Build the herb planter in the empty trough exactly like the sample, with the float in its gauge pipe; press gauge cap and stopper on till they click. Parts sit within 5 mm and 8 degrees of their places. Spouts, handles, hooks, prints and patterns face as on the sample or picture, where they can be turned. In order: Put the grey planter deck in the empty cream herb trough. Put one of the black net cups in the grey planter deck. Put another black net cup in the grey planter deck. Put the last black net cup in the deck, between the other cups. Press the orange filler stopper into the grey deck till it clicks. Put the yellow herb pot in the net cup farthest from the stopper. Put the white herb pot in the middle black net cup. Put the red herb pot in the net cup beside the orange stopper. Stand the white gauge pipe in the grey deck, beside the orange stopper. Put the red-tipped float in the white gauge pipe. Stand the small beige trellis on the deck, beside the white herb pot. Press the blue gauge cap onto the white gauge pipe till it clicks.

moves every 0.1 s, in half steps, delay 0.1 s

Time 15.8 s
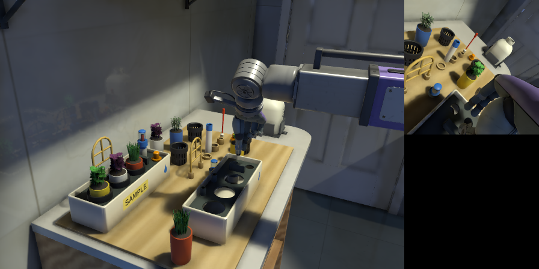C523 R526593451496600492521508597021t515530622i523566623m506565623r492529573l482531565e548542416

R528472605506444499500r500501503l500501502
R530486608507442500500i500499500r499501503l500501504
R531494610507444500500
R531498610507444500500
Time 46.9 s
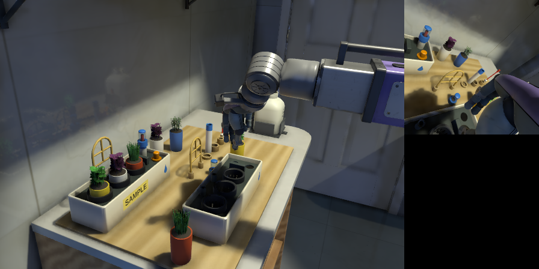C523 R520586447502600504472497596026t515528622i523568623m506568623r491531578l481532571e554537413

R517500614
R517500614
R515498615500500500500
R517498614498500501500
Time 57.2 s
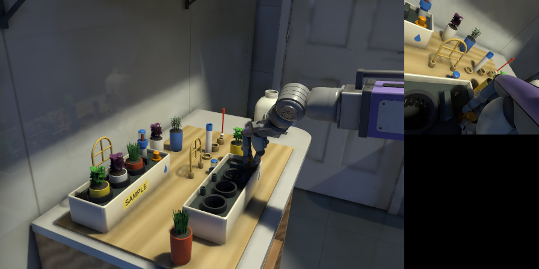C523 R534606452499600499456500590007t515536621i524558622m506558622r492528565l483531556e571553418

R501496502t499499500i499500500m500501500r499500500
Ri500501500r500500499
Rt500500499m500501499r500500499
Rt500500499i500501500
Rt500497500i500504500m500504500
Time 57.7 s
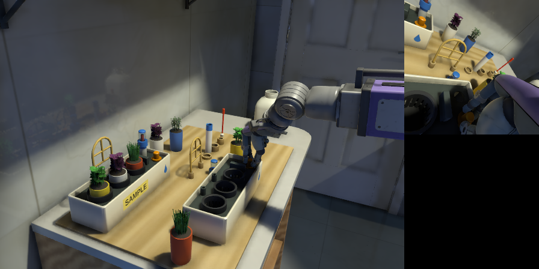C523 R534605452500600499456501590012t515533621i524560622m505560622r492528565l483531556e572552418

Rt500497500i500504500
Rr500501500l500500501
R502496499i500502500m501502501r500500503l499500505
R502486499t500499501r499502506l500499507
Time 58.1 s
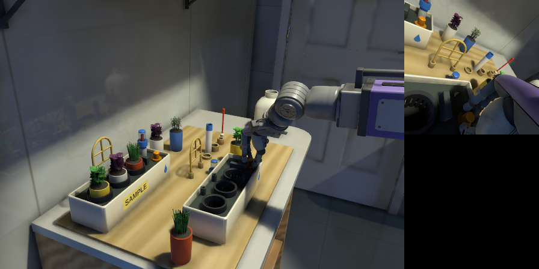C523 R534605452500600499456501590018t515531621i524564623m506564622r492529566l483531557e572552418

R502478499r499502506l499501507
R501472502m500501500r500502506l500501505
R501474502r500501503
R501482502r500501503l500501502
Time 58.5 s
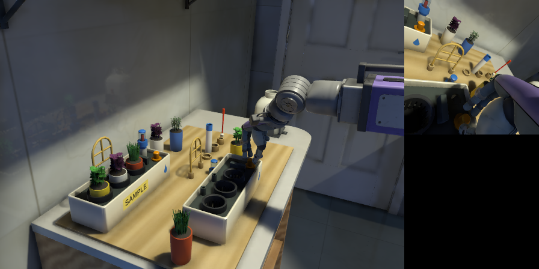C523 R534601452500600499456501590020t515530622i524565623m506565623r492531574l482531565e572549417

Rr500501504l500501506
hold
Rr500500502
hold
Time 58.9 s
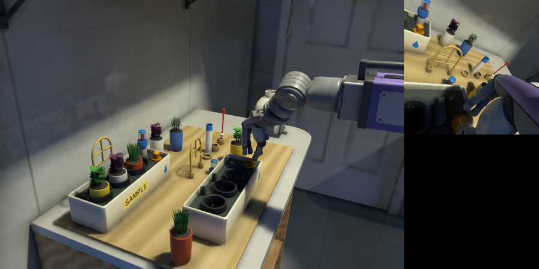C523 R534600452500600499456501590020t515530622i524565623m506565623r492532578l482532570e571548418

R503488501500498500500t500496500i500504500m500504500
R503470505498496501500t500493500i500507500m500507500
R499452522499486503500t500490500i500510500m500510500
R492438549499470505500t501489500i500511500m500511500
R488442577497458507500t501489500i500511500m500511500
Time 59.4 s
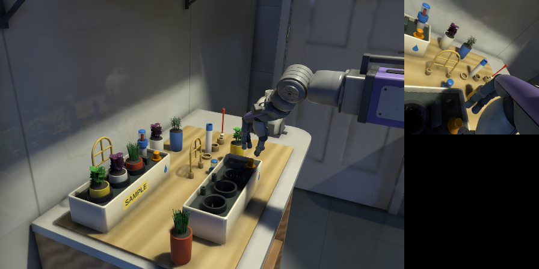C523 R534595454499600498452501588034t514523622i524572623m506572623r492532579l482532570e572544419

R487456599497454507500m500507500
R484476610497452507500t500496500
R484492610497454507500
R487504594497462507500
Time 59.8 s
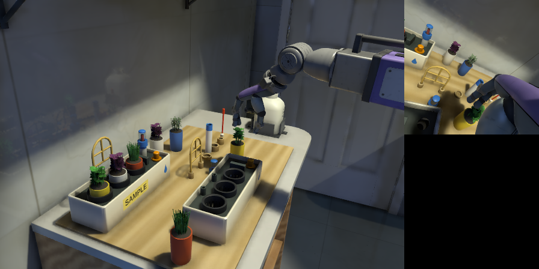C523 R530586474496600495425501566054t515513622i524582623m506582623r492532579l482532570e574537448

R493518562498478504500
R498522532
R499514510
R501502502
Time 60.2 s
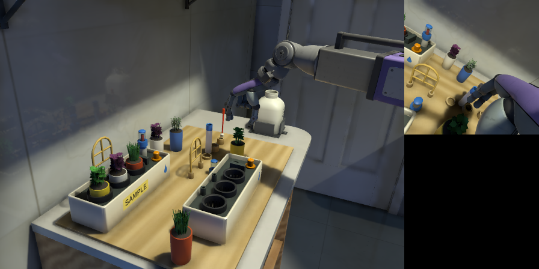C523 R528589485495600492417500555055t515513622i524583623m506583623r492532579l482532570e573540459

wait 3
R502498499
hold
R501498497
hold
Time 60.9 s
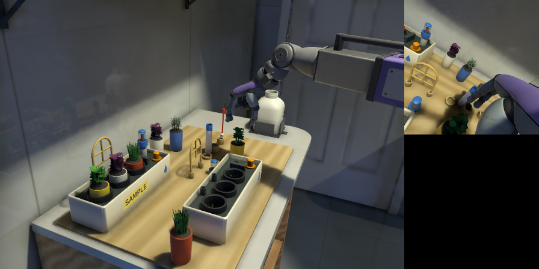C523 R528589485495600493417500556055t515513622i524583623m506583623r492532579l482532570e573540459

R502498499
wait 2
R502504499
R503514498500498500500
R503530498
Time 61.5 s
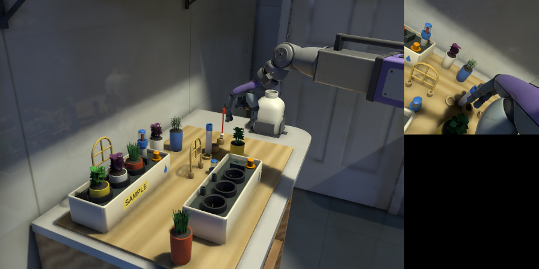C523 R528590485495600493417500556055t515513622i524583623m506583623r492532579l482532570e573541458

R502542499
R500554500
R502556499
R503552501
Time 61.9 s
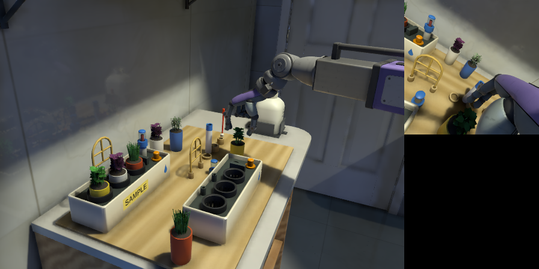C523 R528598485495600493417500555055t515513622i524583623m506583623r492532579l482532570e573547459

R503542501
R503528501
R502518499
R502508499
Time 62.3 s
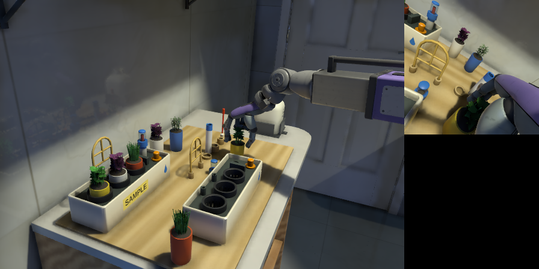C523 R528607485495600492417500555055t515513622i524583623m506583623r492532579l482532570e573555459

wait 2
Rt500501500i500498500m500498500
Rt500505500i500495500m500495500
Ri500495500m500495500
Ri500495500m500495500
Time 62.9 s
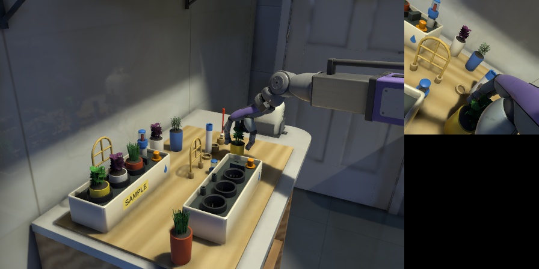C523 R528608485495600493417500555051t515514622i524581623m506581623r492532579l482532570e573556459

Ri500495500m500495500
Ri500495500m500495500
Rt500501500i500495500m500495500
Rt500502500i500495500m500495500
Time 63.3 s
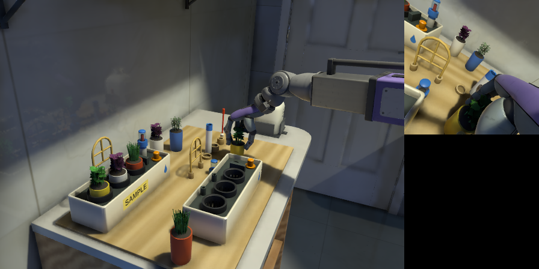C523 R528608485495600493417500555041t515518622i524574623m506574623r492532579l482532570e573556459

Rt500498500i500495500m500499500
Rt500504499i500498500m500498499
Rt501511498i499497500m500496499r500499496l501500498
Rt501517497i499495499m500493498l501499496
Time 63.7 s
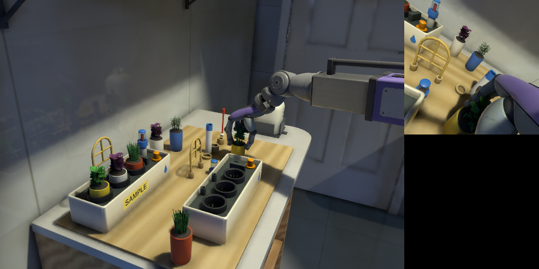C523 R528608485495600493417500555039t515517622i524571623m506571623r492532578l482532570e573555459

R502496499t501515497r500499496l502499496
R502480499t501516497i499491499m500491498r500499496l502499496
R501458497t501515497r500499496l501500496
R501428490r500499496l501499496
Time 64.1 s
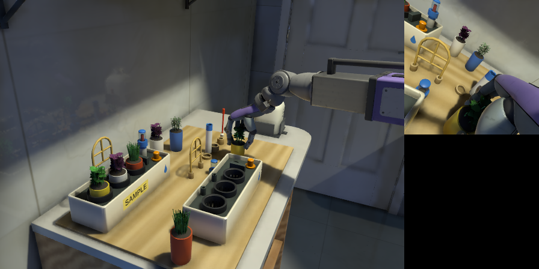C523 R528607485495600493417500555037t515519622i524571623m506571623r492530574l483531566e573555458

R498410478i499492498r500499496l501499496
R491406454r500499496l501500496
R485418432r500499496
R480438412r500499496
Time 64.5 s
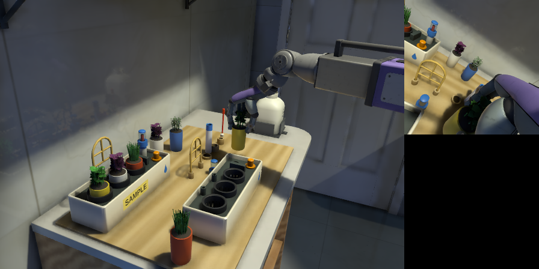C523 R527591480495600493417500555037t515519622i524570623m507571623r492529570l484530560e573542454

R476458398r500499496l500501499
R474480392
R473492390
R473498390r500500497l500500499
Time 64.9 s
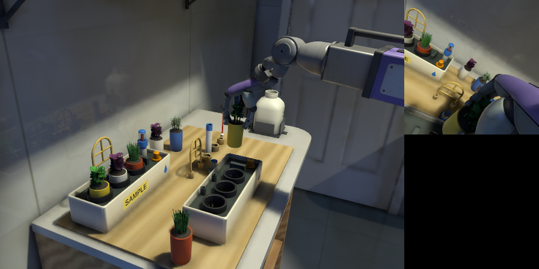C523 R522582461495600493417500555037t515519622i524570623m507571623r492528566l484531558e570534437

R475500389
R474498387
R475498389
R473498390
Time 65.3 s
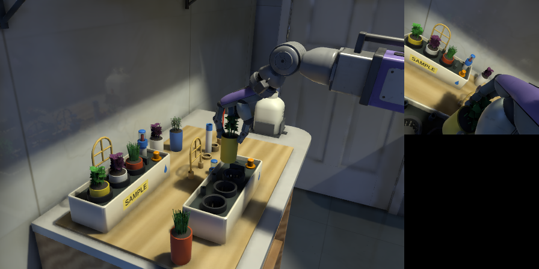C523 R516582436495600493417500555037t515519622i524570623m507571623r492528565l483531556e566534414

R473498390
R475500393
R478504401
R485514429
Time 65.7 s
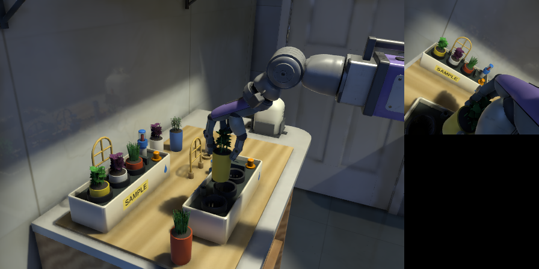C523 R510583414495600493417500555037t515519622i524570623m507571623r492528564l483531556e562535396

R490524457
R497518483
R500506496
R503498501
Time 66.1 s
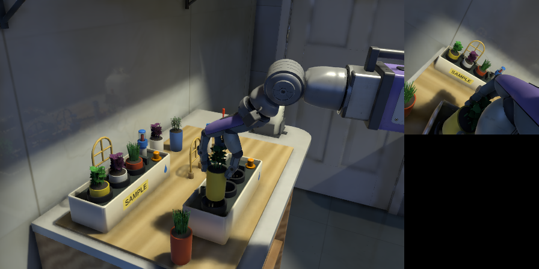C523 R508586406495600493417500555037t515519622i524570623m507571623r492528564l483531556e561537392

hold
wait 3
R502498503
hold
hold
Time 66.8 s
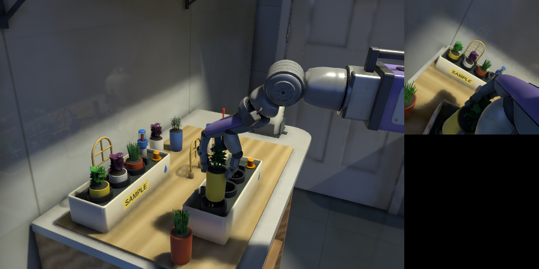C523 R508586406495600493417500555037t515519622i524570623m507571623r492528564l483531556e561538392

hold
R498506501502500496500
R497518502503500493500
R497532502
R501540502
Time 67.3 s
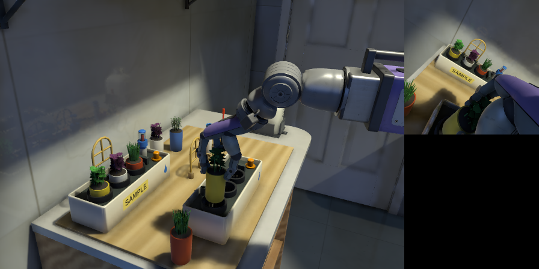C523 R508589407498600494417502555037t515519622i524570623m507571623r492528564l483531556e559540392

R503542501
R503544501
R503538501
R503534501
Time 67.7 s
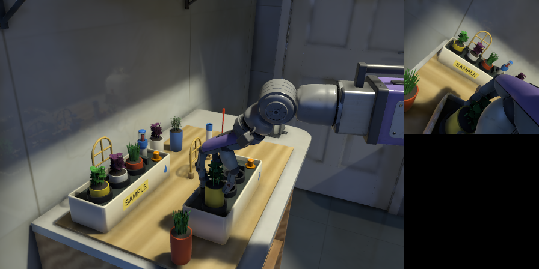C523 R508598407498600494417502555037t515519622i524570623m507571623r492528564l483531556e559547392

R503524501
R503516501t502516497i499493499m499491497r499501498
R501506502
R501500502
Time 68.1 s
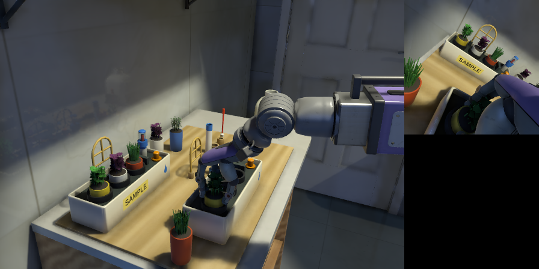C523 R508603407498600494417502555037t515519622i524571623m506571623r492528564l483531556e559550392

hold
hold
Rt500508499i500496500m500496499r500500499
Rt499500500i500499500m501500500r501500500
R503498501t500499500i500501500m500501500r499500500
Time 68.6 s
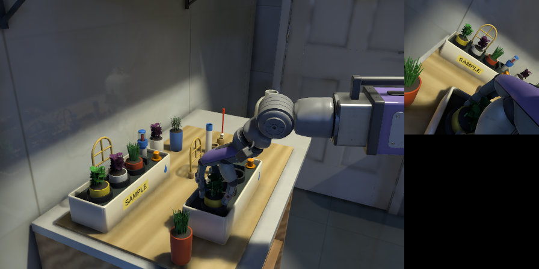C523 R508603407498600494417502555037t516518622i524571623m506570623r492529564l483531556e559550392

Rr499500500
Rt501500500i500502500m499501500
Rt500499500m500501500r500500499
R501496502t500496500i500505500m500505500r501500500l500500501
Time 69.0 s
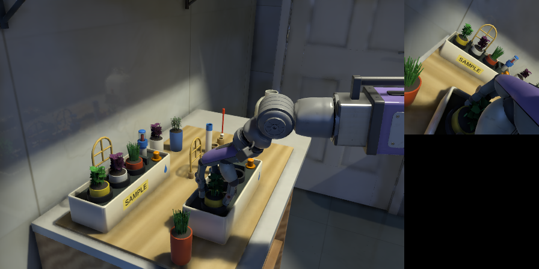C523 R508603407498600494417502555041t516516622i524573623m506572623r492528565l483531556e559550392

R501490502t499493500i500509500m500510500r500500504l499500505
R503474501t499495500i500509500r500502509l500499508
R502454499t499499500l500500507
R502424499r500501504l501500506
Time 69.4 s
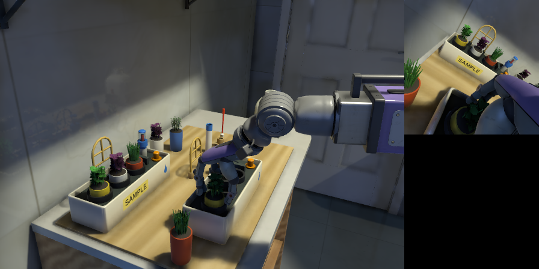C523 R508600407498600494417502555056t515510622i524582623m506581623r492529571l483530562e559547392

R499404505t500502500r499501505l500502507
R486412534500502500500r499501503
R469432565500504500500r500501503
R455462592500504500500l500501502
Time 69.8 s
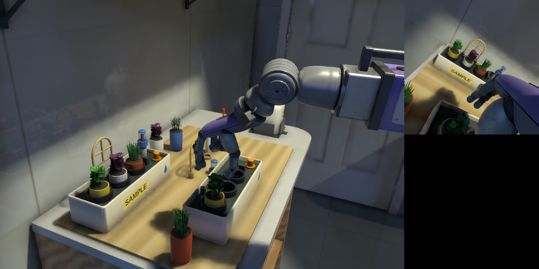C523 R507585409498600494417502556055t515512622i524583623m506582623r491531577l482531568e558536394

R450484603501506502500l500501502
R447494609499508503500
R447498606499508503500l500500501
R448498608499508503500
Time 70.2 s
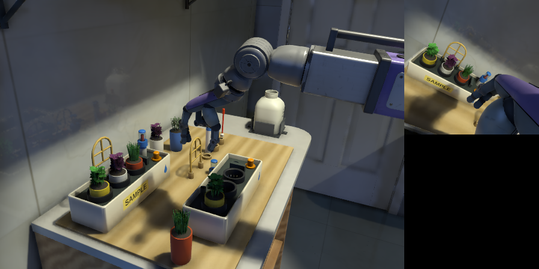C523 R497580428498600494419502559055t515512622i524583623m506582623r492531578l482532570e547532409

R447498606501506502500
R449498605501508502500
R449498605502508503500
R449498605502508503500
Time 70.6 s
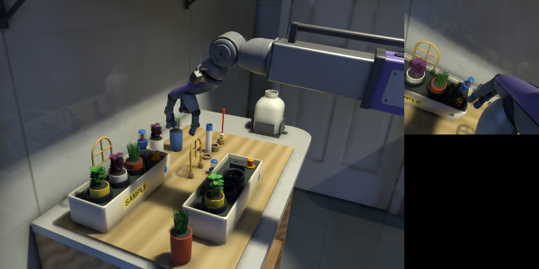C523 R485580452497600493422502563055t515512622i524583623m506582623r492531578l482532570e532531432

R447498606501506502500
R448500608499508503500
R451504604499508503500
R454516598502506503500
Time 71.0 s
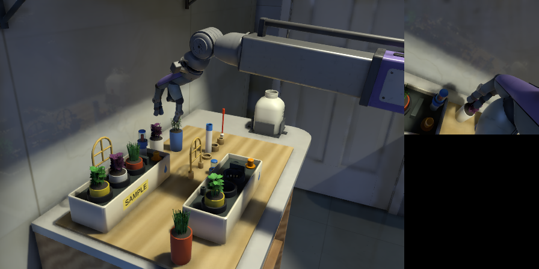C523 R474580473495600493426501567055t515512622i524583623m506582623r492531578l482532570e520532451

R458530589501504502500
R471540560501504502500
R486542532
R498528508
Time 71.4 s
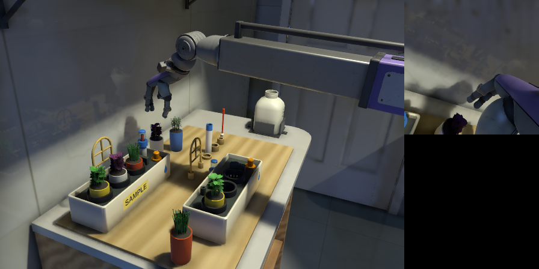C523 R466585488494600493427501569055t515512622i524583623m506582623r492531578l482532570e513536462

hold
hold
hold
hold
hold
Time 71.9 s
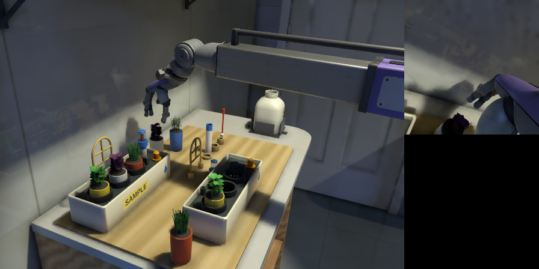C523 R465589489494600494428500569055t515512622i524583623m506582623r492531578l482532570e512540462

hold
hold
R504496500
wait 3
R502506499
R501514497
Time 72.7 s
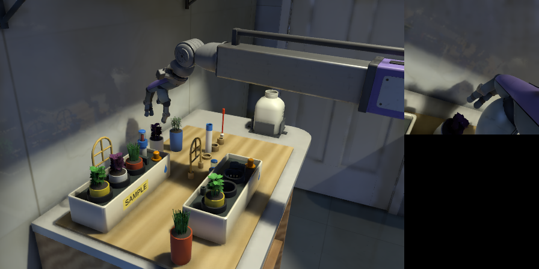C523 R465589489494600494428500569055t515512622i524583623m506582623r492531578l482532570e513540462

R501530497
R502542499
R503554501
R503556501
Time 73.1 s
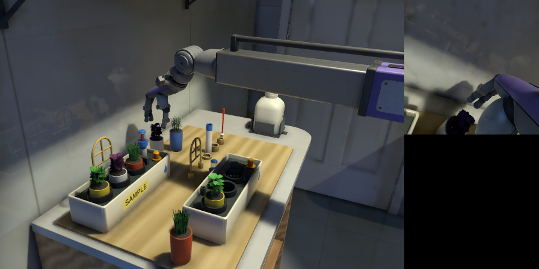C523 R465595489494600494428500569055t515512622i524583623m506582623r492531578l482532570e512545462

R503552501
R503540501
R503528501
R503516501
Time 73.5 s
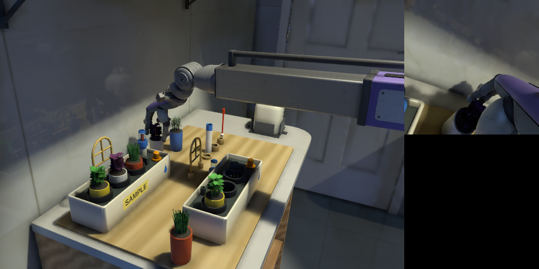C523 R465606489494600494428500569055t515512622i524583623m506582623r492531578l482532570e512555462

R503506501
hold
hold
hold
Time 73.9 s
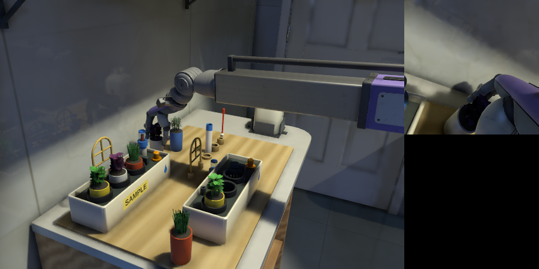C523 R465608489494600494428500569055t515513622i524583623m506582623r492531578l482532570e512556462

Rt500504500i500499500m501496500
Rt500505500i500497500m501495500
Rm500494500
Ri500497500m500494500
Rm500494500
Ri500497500m500494500
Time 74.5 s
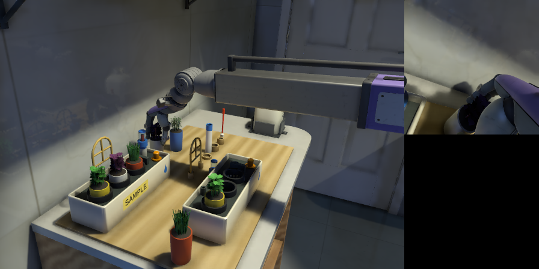C523 R465608489494600494428500569045t515517623i524579623m506575623r492531578l482532570e512556462

Rt500502500m500494500
Rt500499500i500496500m500499500
Rt500499499i500494499
Ri500493500m500500499
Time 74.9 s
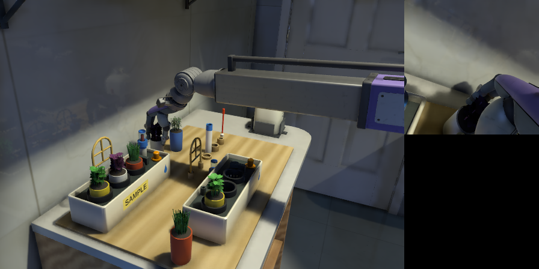C523 R465608489494600494428500569042t515517623i524577623m506571624r492531578l482532570e512556462

Ri500494500
hold
Ri500494500
Rt500505500i499497500m500498500
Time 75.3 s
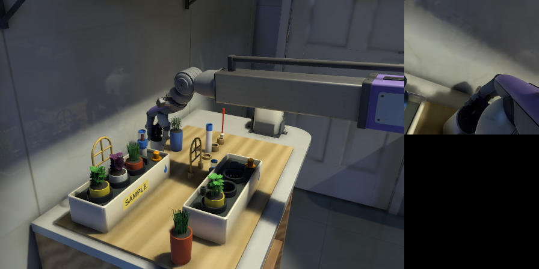C523 R465608489494600494428500569040t515515622i524570623m506571623r492531578l482532570e512556462

Rt500510499i499496499m500496499r500499497l501500497
Rt501512498i499496499m500495499r500499496l502499496
R502488499t501513498i499493499m500494499r500499496
R502470499t501511498r500499496l502499496
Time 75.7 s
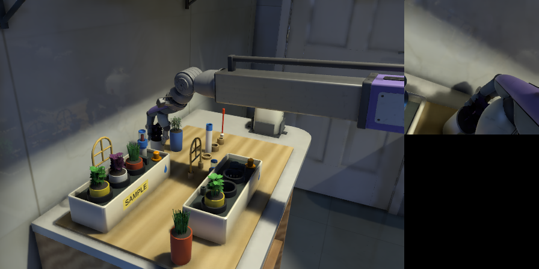C523 R465608489494600494428500569038t515517622i524569623m506570623r492531576l482532568e512556462

R505442497500498500500r500499496l501499496
R508414493500494500500r500499496l501499496
R516400484500490500500t501513498r500499496l501499496
R525394471500486500500t501514497i499492498m499493497r500499496
